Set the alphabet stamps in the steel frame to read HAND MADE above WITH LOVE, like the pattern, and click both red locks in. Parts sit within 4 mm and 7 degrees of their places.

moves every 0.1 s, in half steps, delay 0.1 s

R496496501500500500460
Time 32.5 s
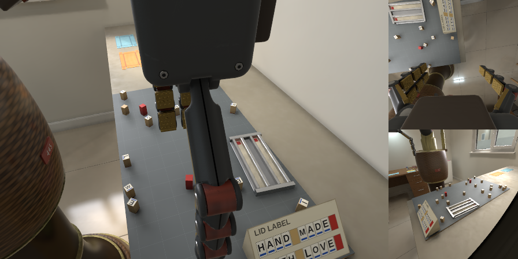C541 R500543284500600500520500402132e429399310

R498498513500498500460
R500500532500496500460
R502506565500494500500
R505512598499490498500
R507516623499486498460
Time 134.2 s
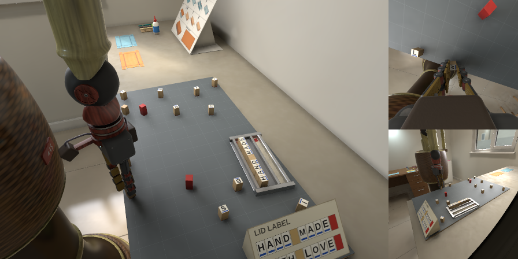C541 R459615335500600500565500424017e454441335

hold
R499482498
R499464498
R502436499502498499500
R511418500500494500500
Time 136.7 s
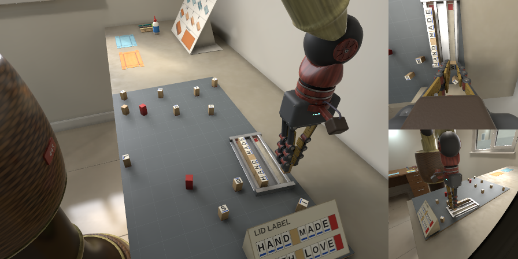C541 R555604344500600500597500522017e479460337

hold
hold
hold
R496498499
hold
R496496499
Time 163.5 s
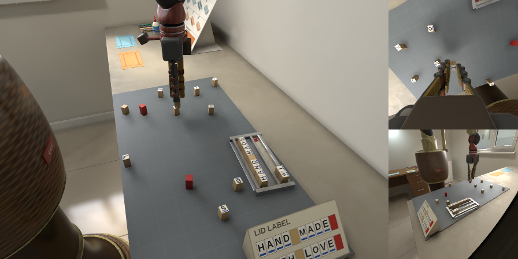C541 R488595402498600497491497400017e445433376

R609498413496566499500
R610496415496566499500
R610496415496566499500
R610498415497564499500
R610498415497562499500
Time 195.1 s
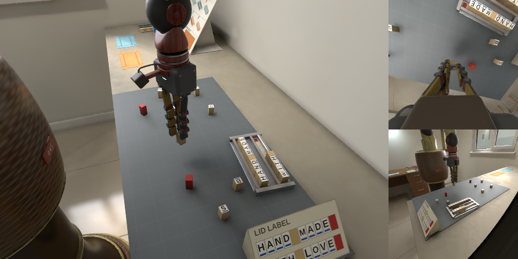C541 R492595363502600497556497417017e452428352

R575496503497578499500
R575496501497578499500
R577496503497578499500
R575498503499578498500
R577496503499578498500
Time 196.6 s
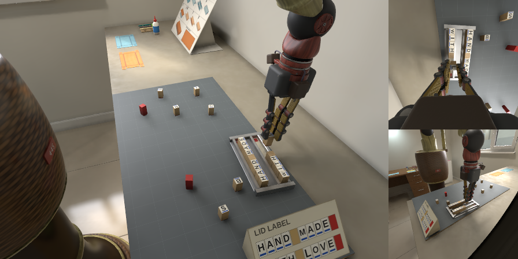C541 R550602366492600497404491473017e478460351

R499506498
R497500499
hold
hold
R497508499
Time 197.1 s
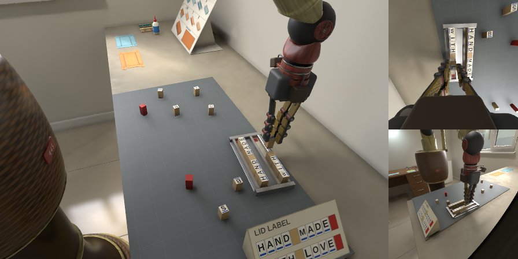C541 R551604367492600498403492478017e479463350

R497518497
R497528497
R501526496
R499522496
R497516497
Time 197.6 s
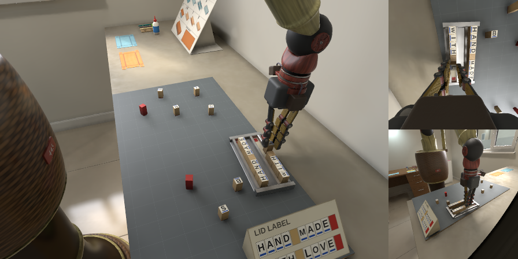C541 R551610366492600498403492478017e480467351

R497512497
R499510496
R498508494501500496500
R497504492501500491500
R496500495
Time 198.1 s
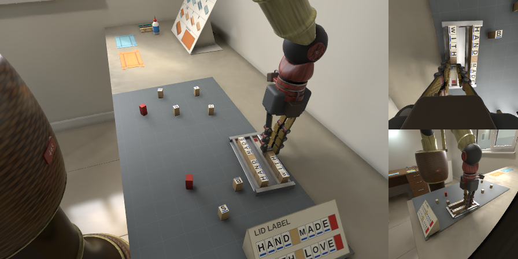C541 R551613366494600498403494478017e481470350

R498500494502500495500
hold
hold
hold
R497498499500500500510
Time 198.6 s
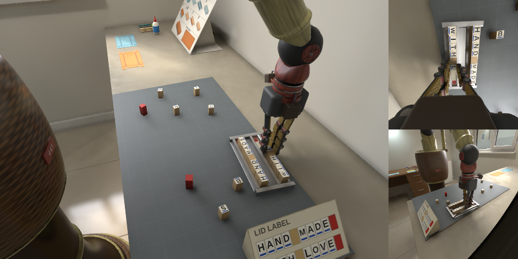C541 R551614365497600500403497478017e480468350

hold
hold
hold
hold
hold
R497494497
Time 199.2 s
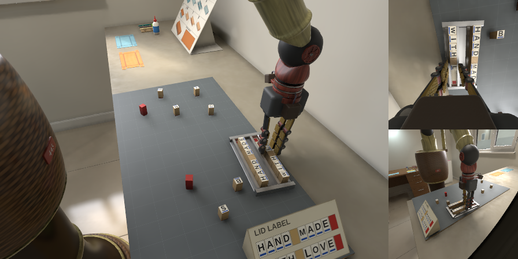C541 R551614366497600500403497478028e480468350

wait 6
R497496497
hold
hold
hold
R499480498
R496462501500498500500
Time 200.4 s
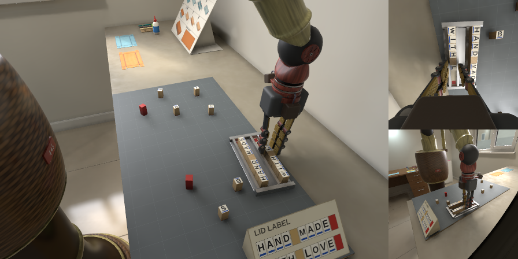C541 R550614365497600500403497478028e480468350

R482442521499484498500
R463438547499464498500
R443450579499444498500
R431472598500430500500
R424492605500422500500
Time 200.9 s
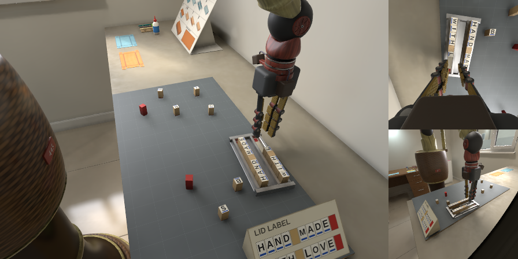C541 R542602377499600499413498452028e472454358

R429496601500420500500
R431496598503422501500
R428498597503422501500
R429498599504424501500
R430504597503428501500
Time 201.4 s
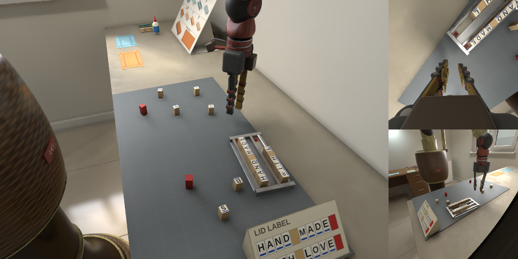C541 R527602400500600498457498410028e465451371

R440514582503442501500
R454522563502458499500
R474524535503474501500
R488518513503486501500
R497508499
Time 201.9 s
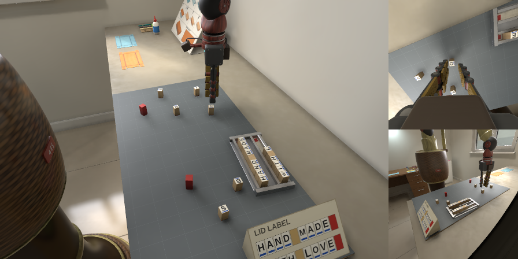C541 R513606420500600499502499400028e459454383

hold
hold
R497496499500500500500
hold
R500500500
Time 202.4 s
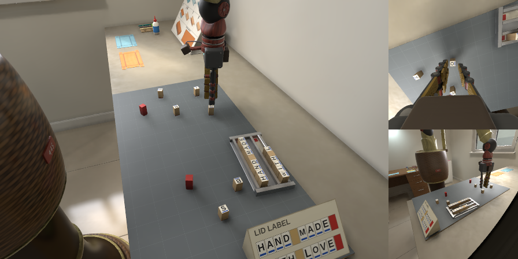C541 R513608420500600500504500400028e459455383

R500508500
R499516498
R499522498
R499520498
R499518498
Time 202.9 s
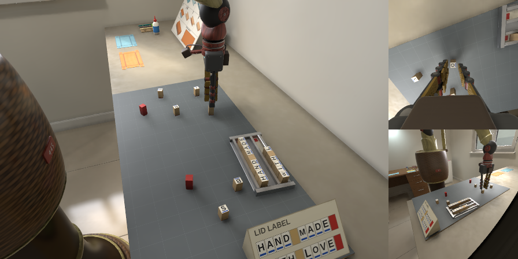C541 R514611420500600500504500400028e460458384

R497514497502500499486
R497508497
R499502496
R499498498
hold
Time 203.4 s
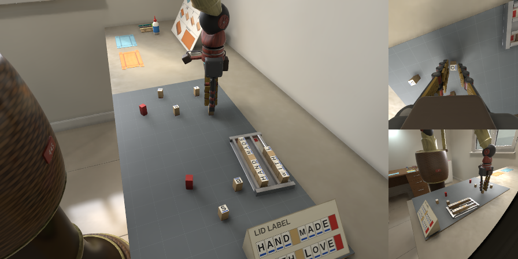C541 R514615420500600500504500400019e461461384

hold
hold
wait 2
R497482497
R499464496500498500500
R501436496499494498500
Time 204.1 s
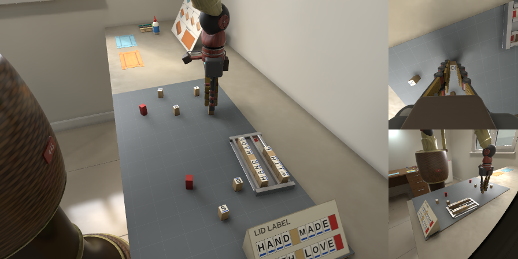C541 R513615420500600500504500400017e461460384

R504418488498486501500
R522424465498464501500
R542444439496442501500
R553470420496430499500
R555484421497428499500
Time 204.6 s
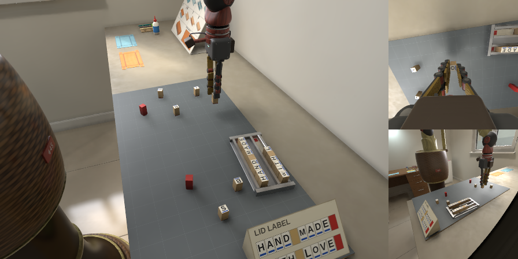C541 R519598412500600499534499406017e461448376

R550492425497428497500
R547494428497426497500
R543494430496426495500
R545496429496426495500
R547496428496426495500
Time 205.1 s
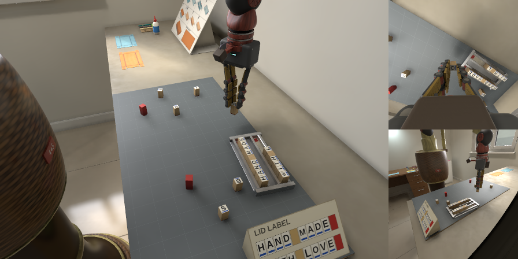C541 R531597396503600498579497439017e465448367

R549498428499428496500
R549504428499430496500
R547508428499432496500
R540516437499442496500
R531522449501454496500
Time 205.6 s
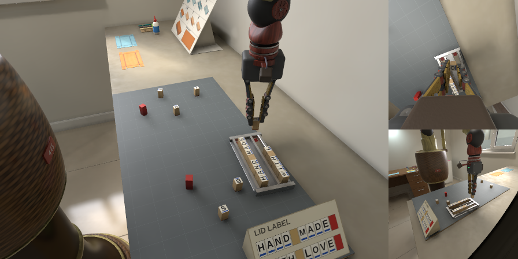C541 R544599376507600500600493502017e472451355

R519522468501470497500
R509516484499482498500
R501506496499492498500
R497500499
hold
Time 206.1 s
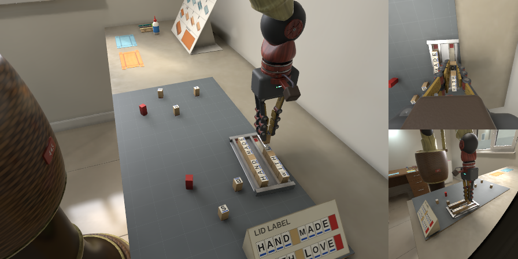C541 R548604371508600502597492522017e474455352

hold
hold
R499508498
R499518498
R497528497
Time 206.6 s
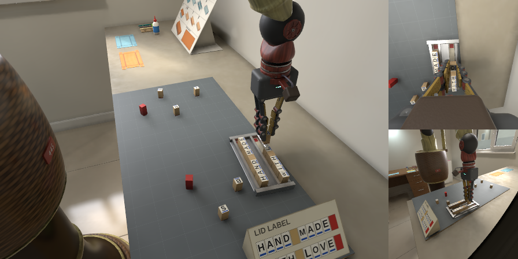C541 R548604371508600502597492522017e475455352

R499526496
R499522496
R499516496
R499512496
R499510496500500500500
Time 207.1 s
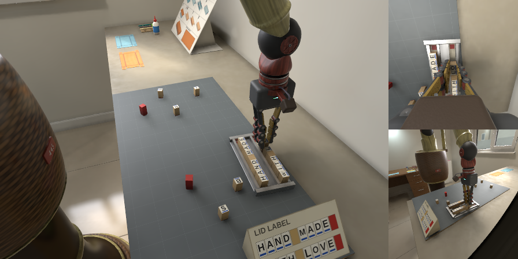C541 R548611370508600502597492522017e476461352

R501508496499500503500
R502504495498500507500
R502502495498500507500
R501500496499500504500
hold
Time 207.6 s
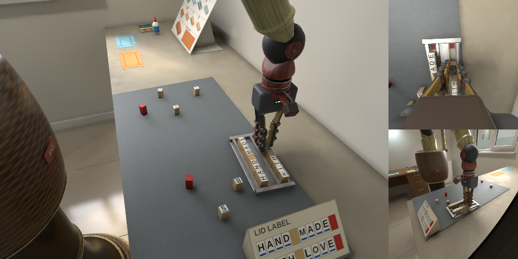C541 R549613370504600501597496522017e478464352

hold
R497498499500500500510
R497496499
hold
hold
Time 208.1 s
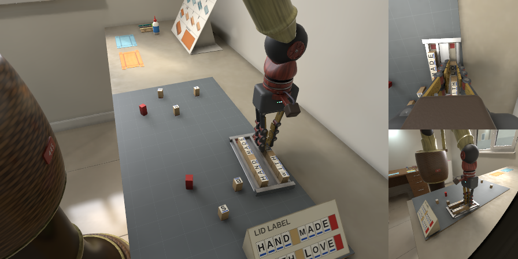C541 R549613370503600501597497522017e478465352

hold
hold
hold
hold
hold
R499482496
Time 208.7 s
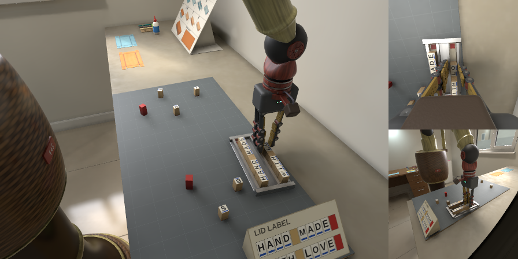C541 R549613370503600501597497522028e478465352

R496464501500498500500
R486442520500486500500
R468434547500470500500
R449446579500454500500
R436468601499442503500
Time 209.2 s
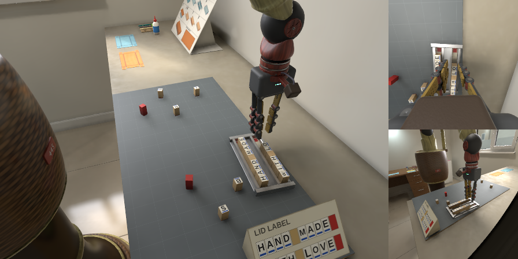C541 R544602379504600501592496539028e473454357

R428490614499434503500
R431494617499428503500
R428498614499426503500
R429496612501424502500
R430496614501422502500
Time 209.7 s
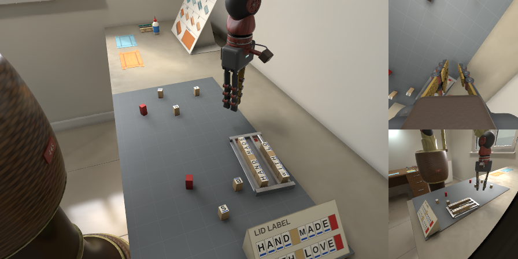C541 R528601405501600501558499582028e466451371

R430494614501422502500
R428496616500424500500
R430498614500428500500
R431502611500432500500
R436508603501440502500
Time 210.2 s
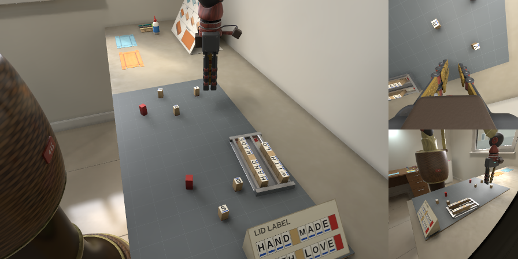C541 R511601435501600500495500600028e456452388

R447518584501452502500
R462526560501466502500
R478524533502478499500
R491518512502488499500
R496508499
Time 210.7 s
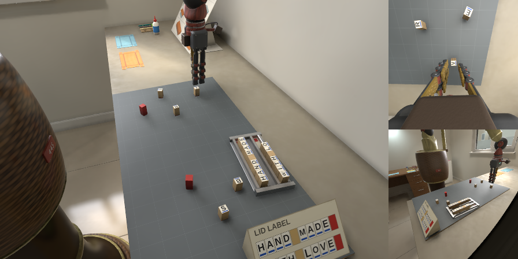C541 R501607452500600499462501592028e450459400

hold
hold
hold
hold
R499504498
R499512496
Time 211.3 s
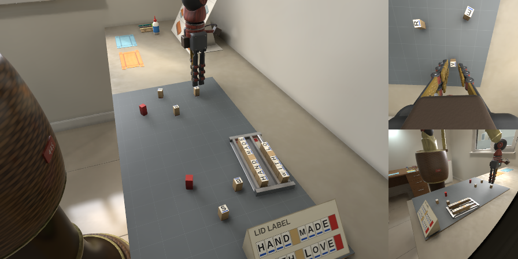C541 R500608452500600500461500592028e450460400

R499520496
R499520498
R497520499
R497516497502500499486
R497510497
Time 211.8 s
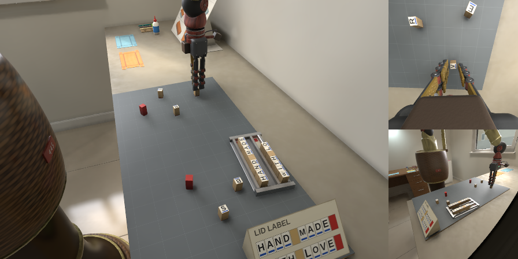C541 R501613452500600500461500592028e451465401

R499506496
R499502498500500500500
hold
hold
hold
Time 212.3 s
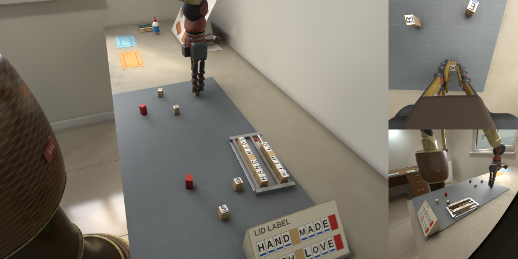C541 R501615452500600500461500592018e451466401

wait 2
R497480497
R499460496500502500500
R502428493500506500500
R508410480500514500500
R528416448503532501500
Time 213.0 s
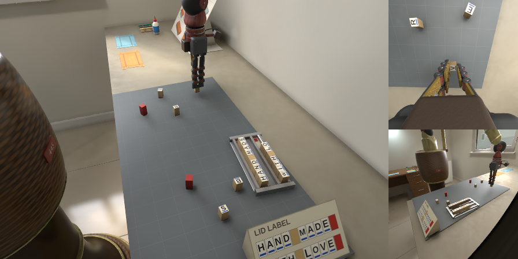C541 R501606451501600500464500593017e449457399

R551442410503552501500
R567470383503566503500
R572484379503574501500
R570492380503578501500
R569494383502580499500
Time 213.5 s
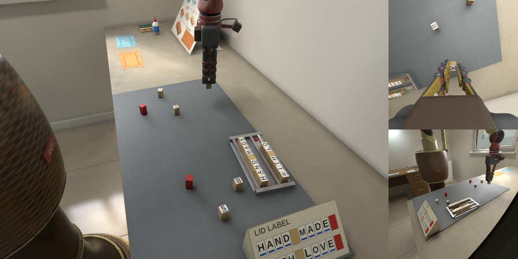C541 R513596431500600503507497600017e456449385

R569494383501580497500
R567496383501580497500
R568498381501580497500
R570500380501578496500
R569504383501572496500
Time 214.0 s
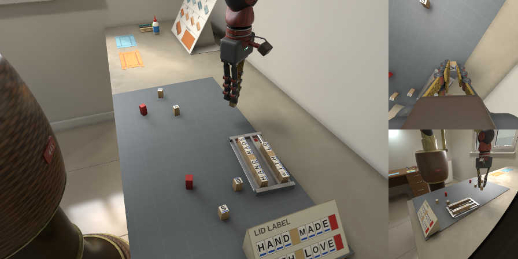C541 R531596401503600505570495572017e465447368

R565512390501566496500
R552522412499552498500
R537530436499538498500
R519528464499522498500
R507520485499512496500
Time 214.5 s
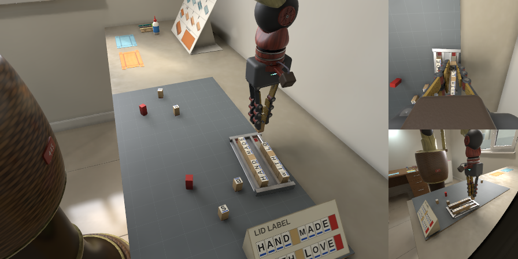C541 R546601377506600503596493528017e473453355

R501508496
hold
R497496497500500500500
hold
hold
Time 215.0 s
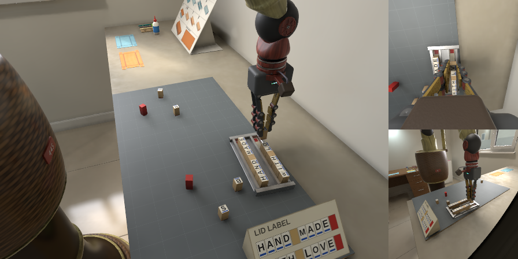C541 R547604375508600502597492522017e474455355

R499508498
R499518498
R499528496
R501526496
R499522496
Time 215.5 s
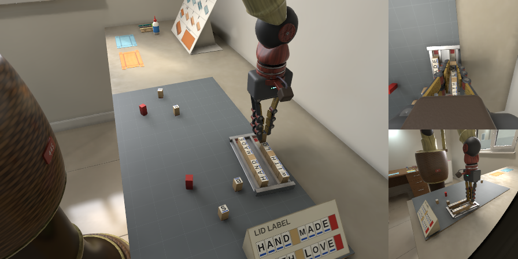C541 R547608375508600501597492522017e475459355

R497516497
R499512496
R499510496
R501508496499500504500
R501504496498500507500
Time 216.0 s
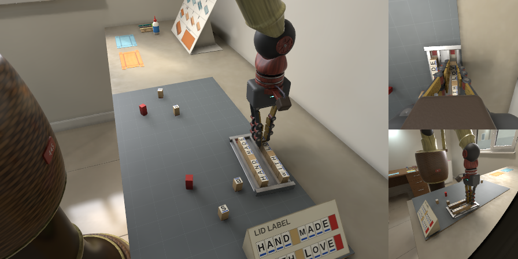C541 R547613374508600502597492522017e476462355

R501502496498500507500
R499500498
hold
hold
R499498498500500500510
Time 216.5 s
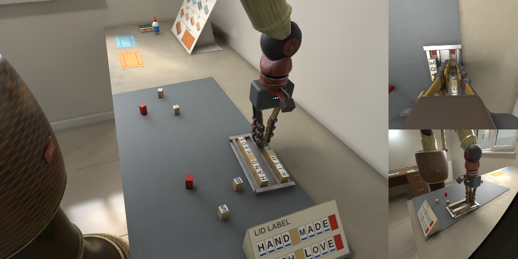C541 R548614374504600500597496522017e478465355

hold
hold
hold
hold
R497494497
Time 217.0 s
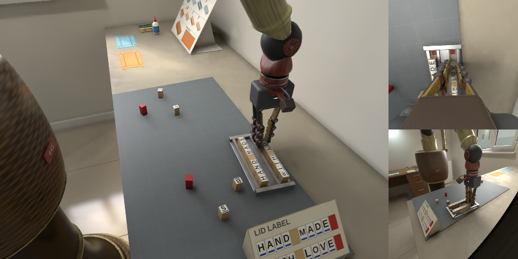C541 R548614374503600500597497522023e478465355

hold
hold
R499496498
hold
hold
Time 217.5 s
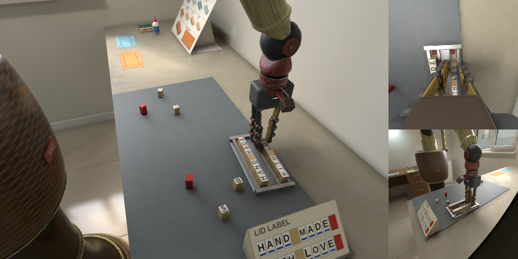C541 R548614374503600500597497522028e478465355

hold
R497480499
R494462502
R478440516502502499500
R453434535501506502500
